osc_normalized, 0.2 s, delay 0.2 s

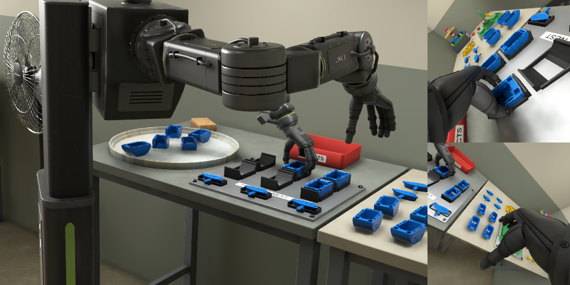R 449 -311 251, 0 0 -100, 91 42 0, 81, tips 13 -10 103, 18 89 104, 3 90 105, -11 90 102, -24 88 86. L 541 131 37, -1 0 -100, -57 82 1, 54, tips 12 -6 105, 20 -73 106, 6 -73 105, -8 -33 55, -18 -32 49. Base. Camera -223 -1319 553, 32 91 -27, 95 -32 4

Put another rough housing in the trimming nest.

[0.000, 0.000, 0.000, 0.000, 0.000, 0.000, -1.00, 0.000, 0.000, 0.000, 0.000, 0.000, 0.000, 0.000, 0.000, 0.000, 0.000, 0.000, 0.000, 0.000, 0.000, 0.000, -0.078, 0.113, 0.095, 0.001, 0.002, 0.055, -0.44, 0.000, 0.000, 0.000, 0.000, 0.000, 0.000, 0.000, 0.000, 0.000, 0.000, 0.000, 0.000, 0.000, 0.000, 0.000, 0.000, 0.000, 0.000]
